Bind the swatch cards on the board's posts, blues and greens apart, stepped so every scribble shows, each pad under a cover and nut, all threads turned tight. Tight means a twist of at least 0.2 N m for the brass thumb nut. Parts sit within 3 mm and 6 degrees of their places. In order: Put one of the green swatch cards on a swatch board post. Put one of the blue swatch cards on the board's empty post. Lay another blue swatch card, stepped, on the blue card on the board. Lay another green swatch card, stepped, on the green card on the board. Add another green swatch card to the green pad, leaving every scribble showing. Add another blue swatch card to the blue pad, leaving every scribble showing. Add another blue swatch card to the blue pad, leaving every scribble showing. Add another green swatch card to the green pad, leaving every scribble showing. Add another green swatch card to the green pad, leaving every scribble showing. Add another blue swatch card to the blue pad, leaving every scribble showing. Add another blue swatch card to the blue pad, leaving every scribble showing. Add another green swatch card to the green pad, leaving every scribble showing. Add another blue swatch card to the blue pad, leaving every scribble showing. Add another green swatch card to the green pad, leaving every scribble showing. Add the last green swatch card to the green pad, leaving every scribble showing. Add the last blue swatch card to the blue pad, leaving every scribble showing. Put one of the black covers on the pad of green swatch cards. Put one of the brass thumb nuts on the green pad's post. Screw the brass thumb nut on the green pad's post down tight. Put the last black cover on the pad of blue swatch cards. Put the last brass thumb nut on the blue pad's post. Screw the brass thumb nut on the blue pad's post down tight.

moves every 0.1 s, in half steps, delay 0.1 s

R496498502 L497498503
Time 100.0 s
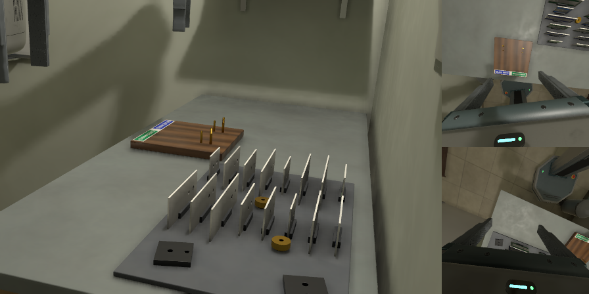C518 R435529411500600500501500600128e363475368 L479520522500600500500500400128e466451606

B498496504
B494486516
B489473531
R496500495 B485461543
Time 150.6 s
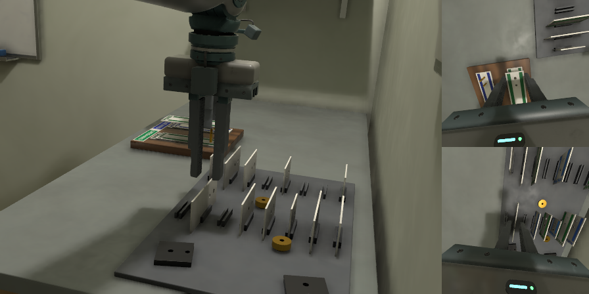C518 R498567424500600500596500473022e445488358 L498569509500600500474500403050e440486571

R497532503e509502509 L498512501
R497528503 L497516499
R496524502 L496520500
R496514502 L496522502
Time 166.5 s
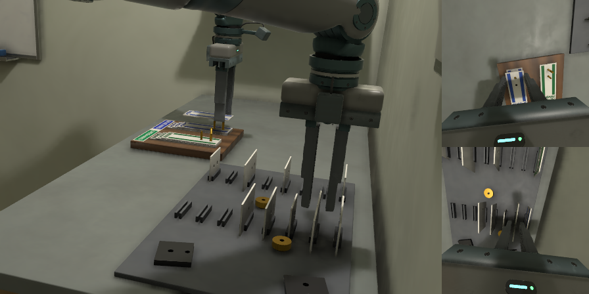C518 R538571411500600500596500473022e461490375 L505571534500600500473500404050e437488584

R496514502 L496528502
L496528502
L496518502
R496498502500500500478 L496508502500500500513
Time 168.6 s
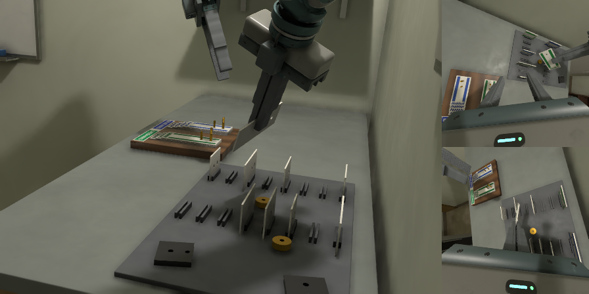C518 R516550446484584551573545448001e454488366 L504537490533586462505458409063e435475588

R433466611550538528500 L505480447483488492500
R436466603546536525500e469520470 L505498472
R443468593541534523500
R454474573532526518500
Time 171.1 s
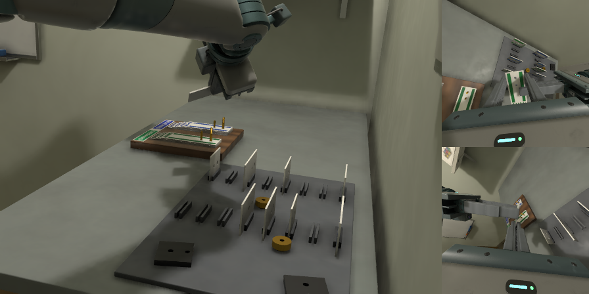C518 R499541473492551585541580456001e444495357 L509540477540580456509449414050e438480580

hold
L496498502
R497496499 L495500504501500502500
R499486483 L490508513506504504500
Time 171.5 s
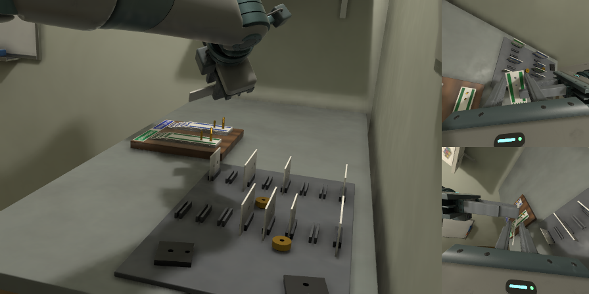C518 R499541473491551586541580456022e444495357 L509539477541580456508449415050e438480580

R502478466497498499500 L486520528512512508500
R506480456488490492500 L479536547524520514500
R512494458478482486500 L474548564532526518500
R517512470467472480500 L469558577540530522500
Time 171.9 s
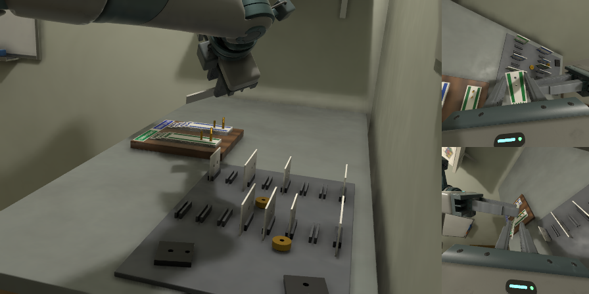C518 R500539468491553584542579455022e443494355 L507543481535585459505455411050e438480580

R521528482459468477500 L466562585544534524500
R522536490454464475500 L465564588544536524500
R525540491452464475500 L465562588544536524500
R525538491451462474500e561472569 L469560582541532523500
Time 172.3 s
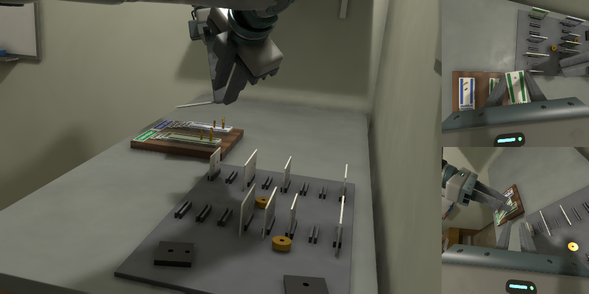C518 R504543464485572568561561449022e450491362 L502554495516596477491478403050e439481577

R526536490453464473500e560470572 L473558571538528520500
R526536490453464473500e552468569 L481554550525520513500
R528536490453464473500e551476571 L488544527514510507500
R528534490453462473500e546478569 L494528511505504502500
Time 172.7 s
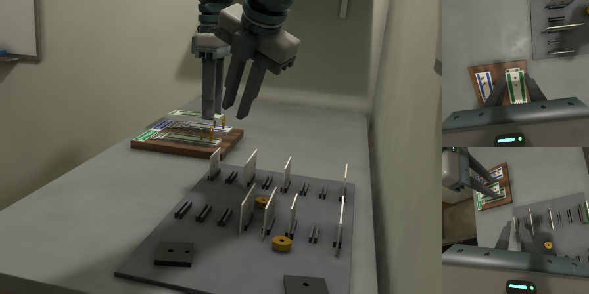C518 R509550462485590541580535451022e460486373 L498565508501600497475498403050e440483572

R529534491453464473500
R526540490456466476500
R523548492462472480500
R515552495476480486500
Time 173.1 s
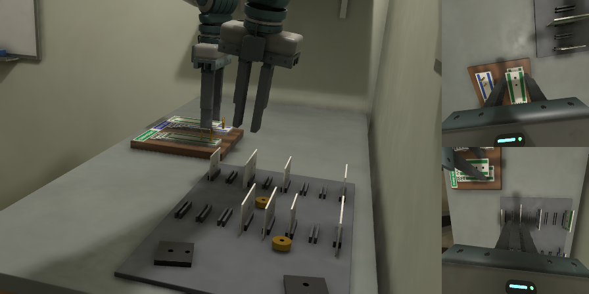C518 R515557460494599511593509465022e467482384 L498569509500600500473500404050e440485571

R505548498488490492500
R499532498
hold
L496498502
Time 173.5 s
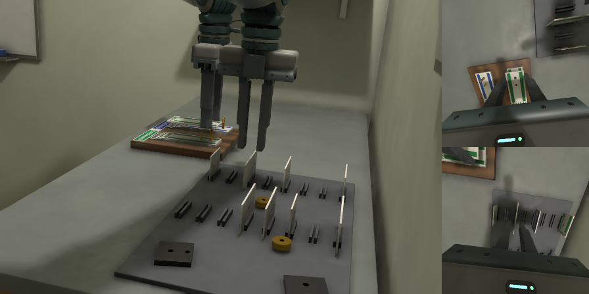C518 R517566459500600500596500473022e470484389 L498569509500600500473500404050e440485571

hold
hold
R497510503 L498504501
R497522503 L498510501502498499500
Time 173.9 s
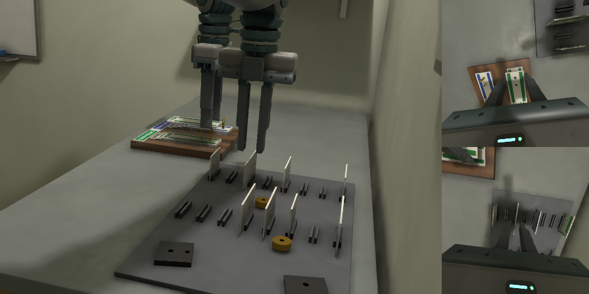C518 R517566459500600500596500472022e470485389 L498569509500600500473500404050e440485571

R497532503 L497514499
R497532503 L497516499
R497528503 L497520499
R496524502 L496526502
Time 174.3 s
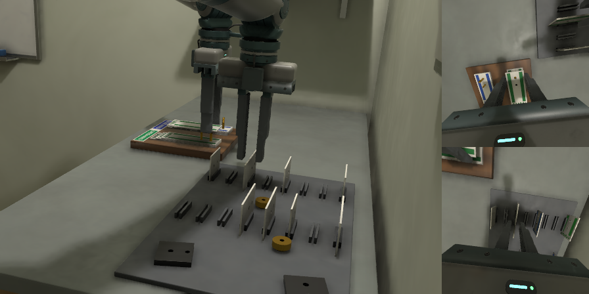C518 R517571460500600500596500472022e470487390 L498571509500600501474501403050e440487570

R496516502 L496528502
L496528502
L496518502
R498496501500500500478 L496508502500500500513
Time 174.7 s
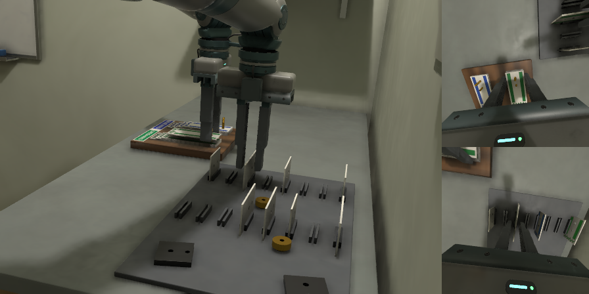C518 R517575460500600500596500472022e471489390 L498576509500600501474501403050e441490570

hold
hold
R496498502
R496494502 L498494501
R496476502 L498478501
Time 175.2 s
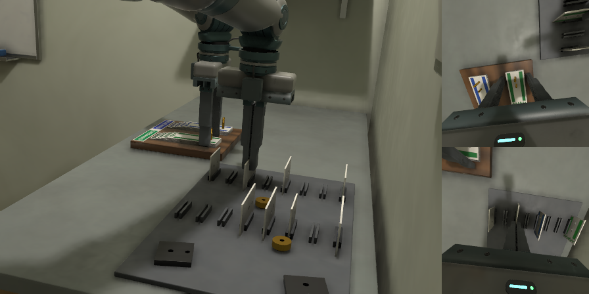C518 R517575460500600500596500472001e471489390 L498578509500600501474501403063e441491569

R496450502 L498454501
R493420503505504502500e494464492 L497428493494496496500
R488402508511510506500 L499410483488490492500
R478412514524520514500 L503404462476482486500e491456530
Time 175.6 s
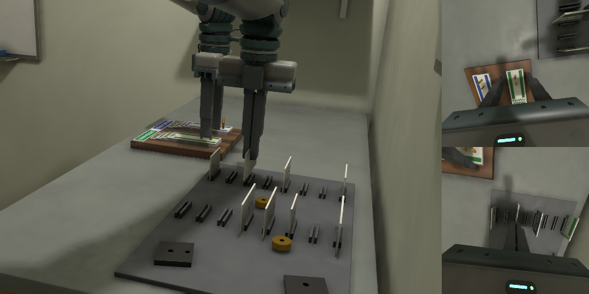C518 R517568460500600501596501472001e470486389 L498571509501600500475500403063e440487570

R470434520535528519500 L508402444466474482500e488460538
R464456523542534525500 L513404431457468477500
R465466524544536526500 L514404428455466476500
R466468526547536527500 L514402428456466476500
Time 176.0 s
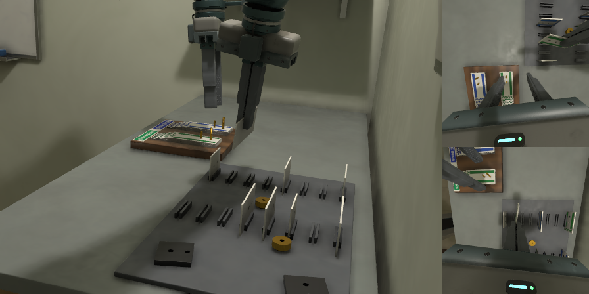C518 R512555463491598520590516459001e466483382 L500555500512598483488484402063e438479577

R467468528547536527500 L513402431456466476500
R466468526547538527500 L509410437460468478500
R468468525546538525500 L509426446465474481500
R468466525546538525500 L510454458474482485500
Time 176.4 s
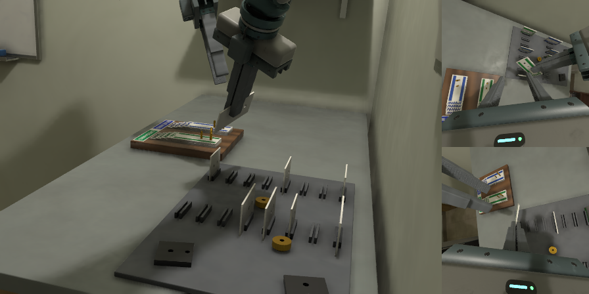C518 R507550467484586549574543449001e459489372 L502538487532588463504460408063e436474584

R471466524546536525500 L510482469483490492500
R472468521544534524500 L507498482
R478470519540532522500 L503502492497498499500
R481476515531526517500
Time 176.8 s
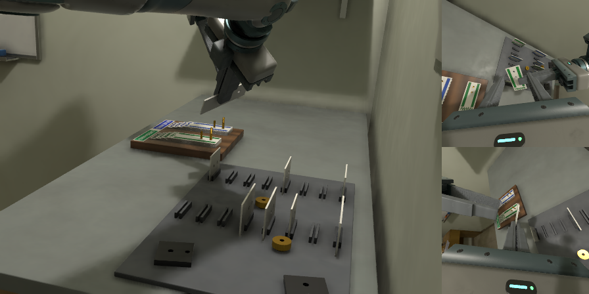C518 R502545471486566574554568450001e450494362 L505533481540581456509449414063e436474585

R485480511523518512500
R490488507514510507500
hold
hold
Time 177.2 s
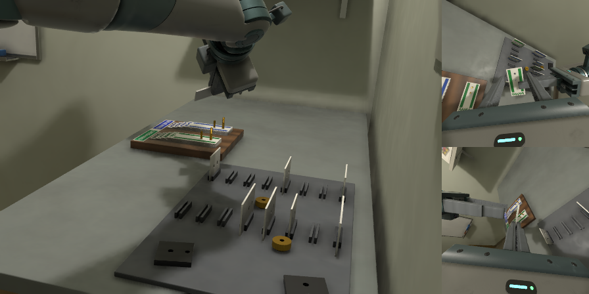C518 R499542473491552585541579455001e445496357 L505533481541580456509449414063e436475584

hold
hold
L503506497499500498500
L509516491
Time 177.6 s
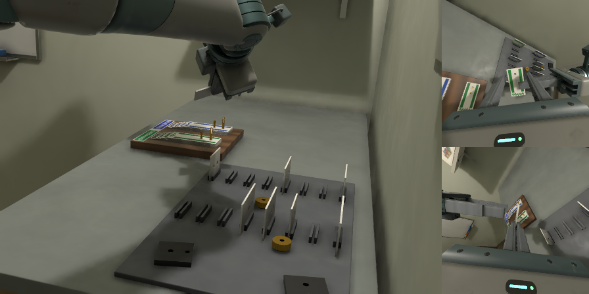C518 R500542473492551585541580456001e444497357 L505533481541580456509449414063e436475584

L512524488
L512524488
L510522487
L509518490
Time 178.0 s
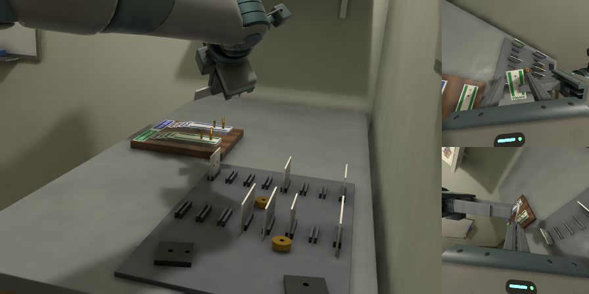C518 R499542473492551585541580456001e444497357 L507537479541580456509449415063e437477582

L504510494
L499504498499500498482
hold
hold
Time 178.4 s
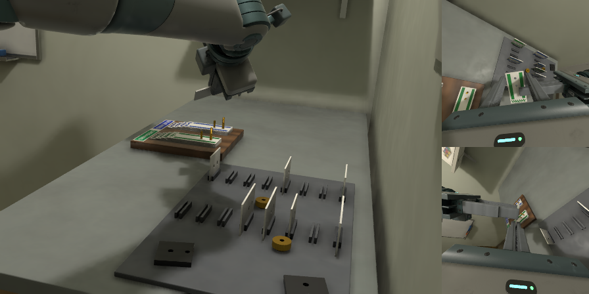C518 R499542473492551585541580456001e444497357 L509540477541580456509449415049e438479580

hold
R496496502500500500521 L496498502500500500494
hold
hold
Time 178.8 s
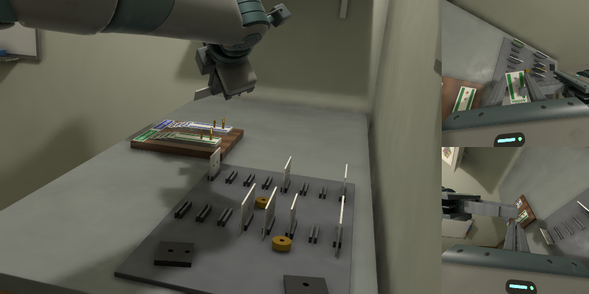C518 R499542473492551585541580456016e444497357 L509540477541580456509448415050e438479580

hold
R497496499 L497498503500502500500
R501486482 L492508512506506504500
R504478461497498499500 L486520528514512507500
R518480433489492494500e496484495 L479536547525518513500
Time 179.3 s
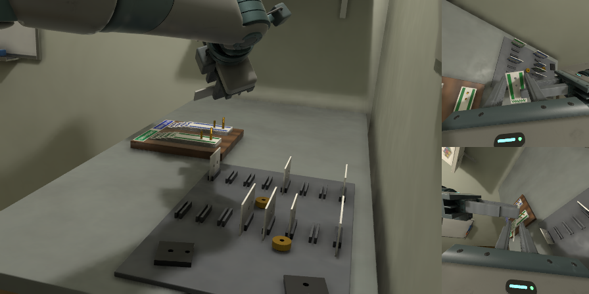C518 R500541473492551585541580456022e444496356 L508540478540580456508449414050e438480580

R532492416479484487500e506482504 L474548564534526518500
R550512406467474480500e528482523 L471558577540530522500
R564530404458468475500e546482539 L468562584542534525500
R571538403450464472500e558480551 L467562587544534526500
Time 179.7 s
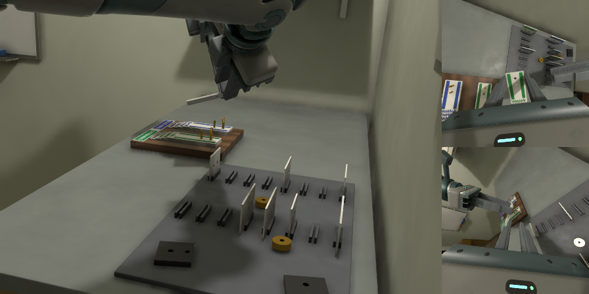C518 R505539459489561579550572452022e443493356 L505548488527591467499466406050e438479579

R574542401448464471500e553482551 L465562588544534526500
R573540399448464471500e553480555 L469560582541532523500
R575538399449464470500 L473556571538528520500
R577536398449464470500 L480552548525518513500
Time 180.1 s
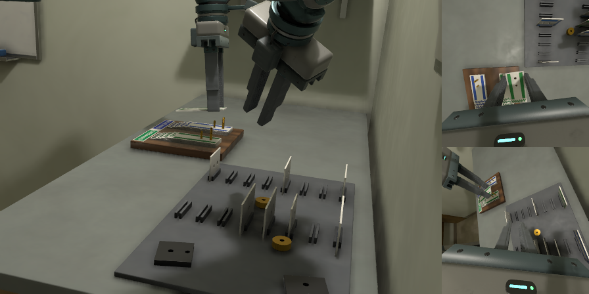C518 R518547441486583555571547448022e452490364 L500560503507599489482490402050e439481574

R579536397449464470500 L488546527514510507500
R580536399447464469500 L492530512
R581536401448464471500
R575540408452466471500
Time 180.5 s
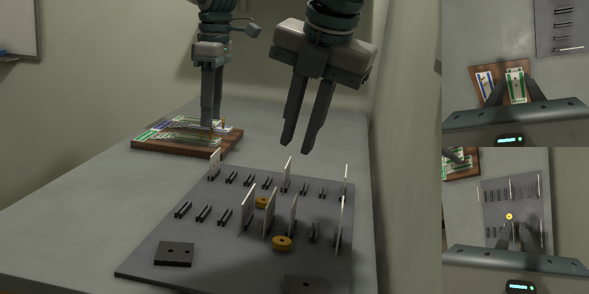C518 R532554423493596526588518455022e458488371 L498569509500600500474500403050e440484571

R565546419458470475500
R542552446470478483500e513510520
R523550472e510512517
R508534492 L498498501
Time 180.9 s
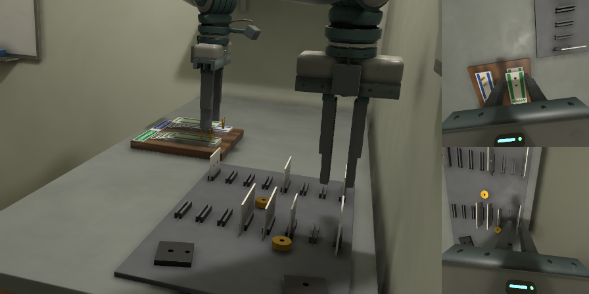C518 R544562408505600501595496471022e462488375 L497569509500600500474500403050e440485571

hold
R498500501499500498500
R496498502
hold
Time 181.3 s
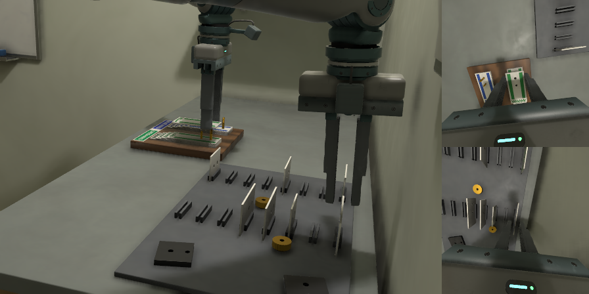C518 R546566407506600498596493473022e462489376 L498569509500600500474500403050e440485571

hold
R497510503 L500502500
R497522503499500498500 L500508500
R495530504 L500512500501500502500
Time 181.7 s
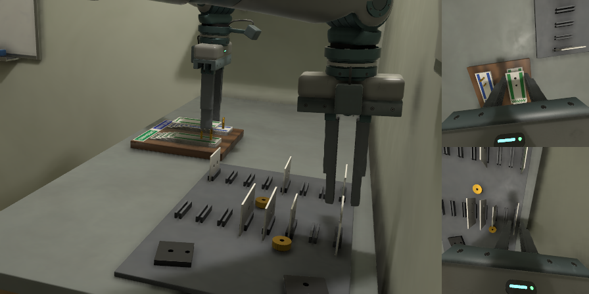C518 R546567407507600498596493472022e462489376 L498569509501600500474500403050e440485571

R496530502 L498514501
R496528502 L498518501
R496524502 L496522502
R497514503 L496526502
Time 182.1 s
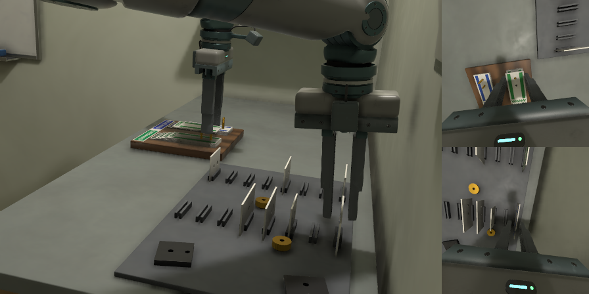C518 R546573407507600498596492472022e462492376 L498572509499600500474500403050e441487569

R496504502 L496526502
L496518502
R496498502500500500478 L496508502499500498513
hold
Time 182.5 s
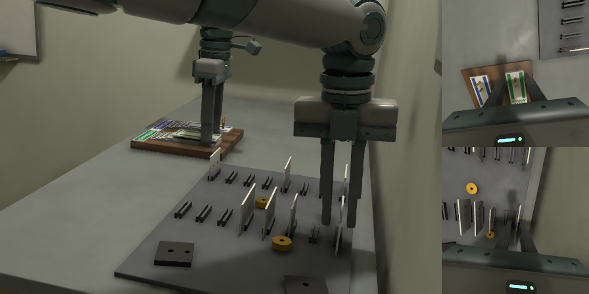C518 R546575407507600498596492473022e462493376 L498577509499600500474500403050e441490569

R496496502
hold
R496492502 L498494501
R496472502 L498476501
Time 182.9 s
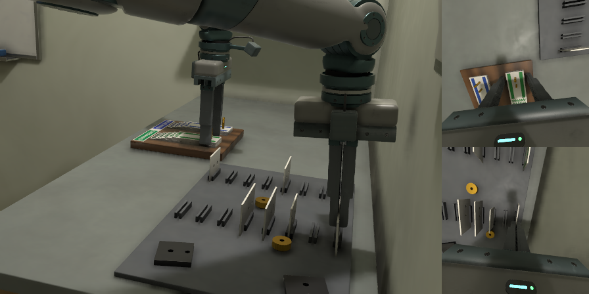C518 R546575407507600498596492473001e462493376 L498577509500600500474500403063e441490570

R495448502 L497454499
R487418515505504502500 L499428492494496496500
R474404531511508506500 L499412478488490492500
R453414561524518515500 L504404459476480486500
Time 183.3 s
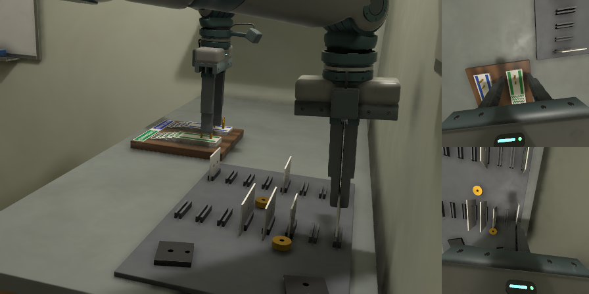C518 R545566409507600500596494471001e462490375 L498569508501600498475499403063e440486570

R432436587537526523500 L508404444465472481500
R420454606545534528500e490500487 L512406433459468477500e485468546
R415466614548536529500e485508481 L511406432456466476500e486472543
R415468619551536530500e480514476 L510404428455466476500e484474542
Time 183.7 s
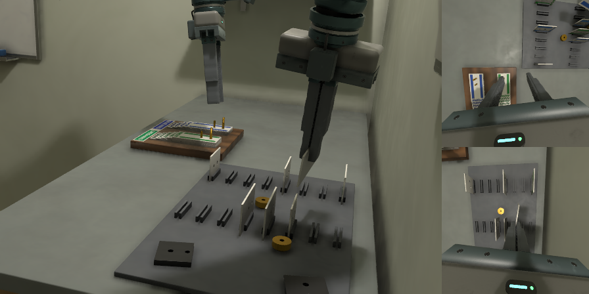C518 R533555424496598521589513457001e460487373 L500552498515597480490481402063e438479578

R412470618551536530500 L510404430455466476500
R415468619551536530500 L510414439460470478500
R417468618551536530500 L510426448466474482500
R419466617551536530500 L511456460476482486500
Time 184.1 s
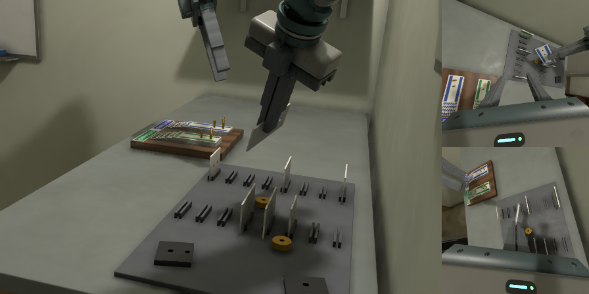C518 R519550444487585550574542447001e455490367 L503536486534586461505457410063e436473584

R420466615551536530500 L510482469485490491500
R423466608548536529500 L505498482
R432470598544532526500e471522474 L501502493
R445474579536526521500e478514481
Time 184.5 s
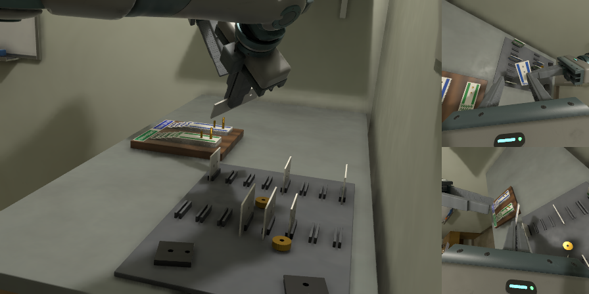C518 R506544464488565575553568450001e448495360 L505533481541580457509449414063e435473584

R460482557527518516500
R477488532
R489494514
R495496504503502501500
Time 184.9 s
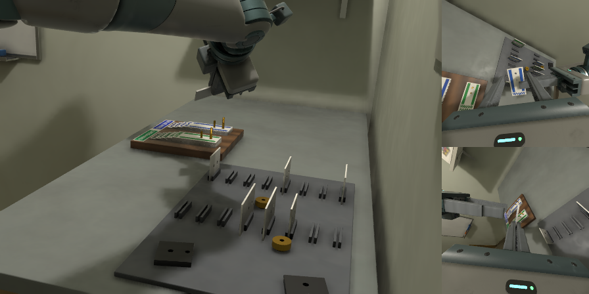C518 R499541473491552585541579456001e445496357 L505533481541580456509449414063e436473584

hold
hold
L502506495497498499500
L509516490
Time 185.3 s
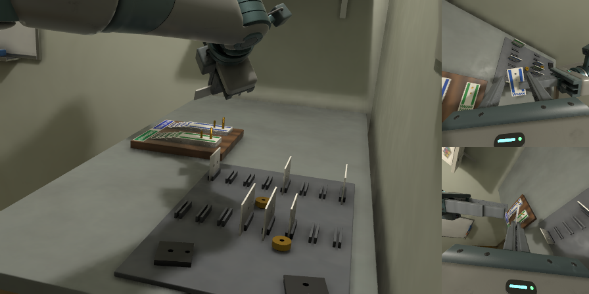C518 R499541473491551585541580456001e444497357 L505533481541580456509449414063e436473584

L514524487
L514522487
L510520487
L507518490
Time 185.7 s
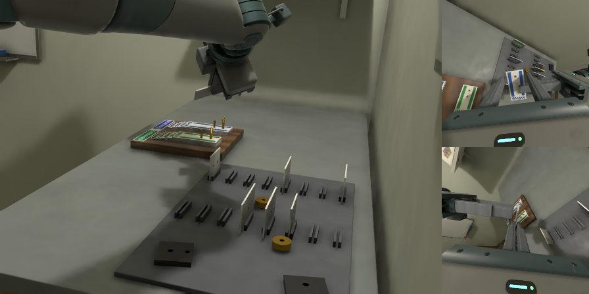C518 R500541473491551585541580456001e444497357 L508537478541580456509448415063e437476582

L504512494
L499504498500500500482
hold
hold
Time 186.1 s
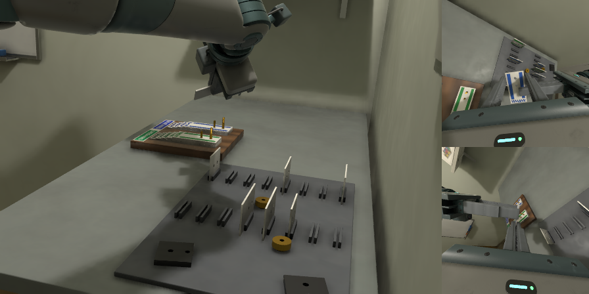C518 R499541473491551585541580456001e444497357 L509540477541580456509448415049e438478580

hold
R496498502500500500521
L498498501500500500494
hold
hold
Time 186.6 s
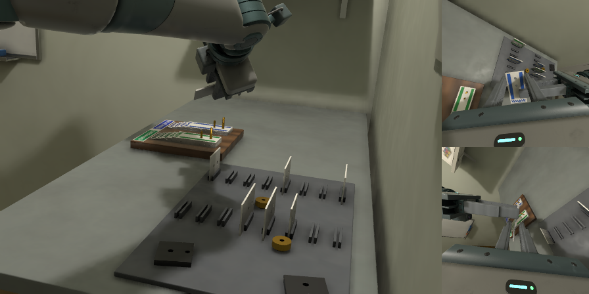C518 R499541473491551585541580456022e444497357 L509539477541580456509448415050e438478580

R497496499 L496500506
R499486483 L494508525506504504500
R503478462499498498500 L492520552514512507500
R505480438490492493500 L491534587525520513500
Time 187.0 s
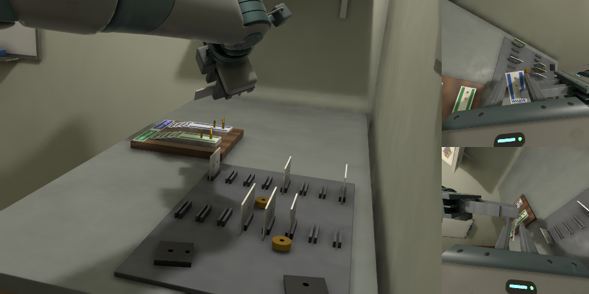C518 R499541473491551585541580456022e444496356 L509540478540581456509449414050e437478580

R509492422479484487500 L488548615532526518500
R513512416468474482500 L484556636538532522500
R515528415459468477500 L484562647542534525500
R515538415454464475500 L484562651544534526500
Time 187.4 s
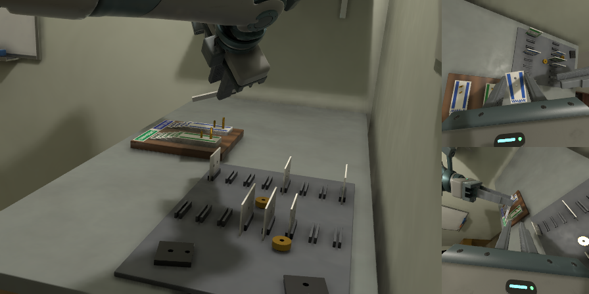C518 R501540460488560579549572452022e442494355 L507548496526591467500466406050e436480585

R516540414451462474500 L484562651544534526500
R517540411451462474500e528482523 L485558643543532523500
R517538411451462474500e528482523 L486556627538530520500
R519538410451462474500e522484521 L490552590528520514500
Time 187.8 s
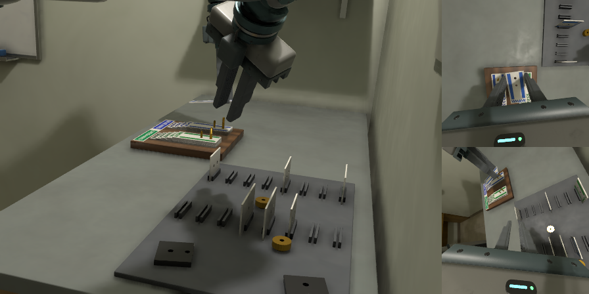C518 R505547444484581556570549449022e445492357 L505559522507599488483489402050e436482586

R522536411451462474500e519488518 L492548552517512508500
R522536411451462474500 L496532521
R523534413451462474500
R521540420456466476500
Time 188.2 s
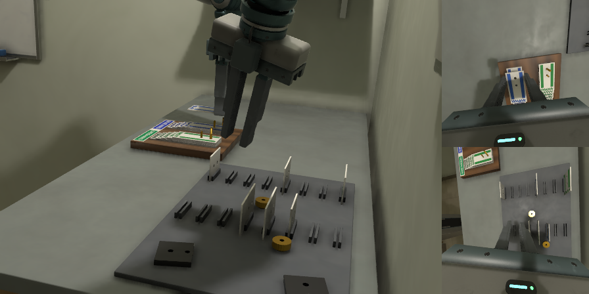C518 R509554428489596526587522457022e447489359 L504568534499600500474500403050e437485584

R517548431462470480500
R510552454474480485500
R505548476
R501530493
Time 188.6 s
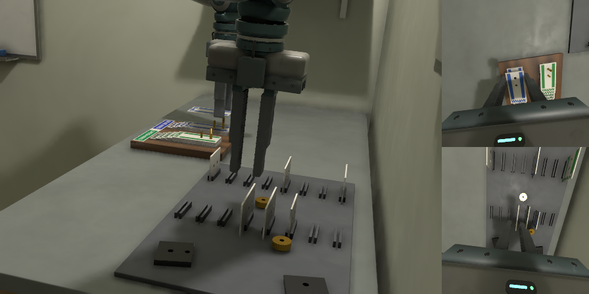C518 R512562416499600502596502471022e448490359 L504569534500600500474500403050e437486584

R498514501
hold
hold
hold
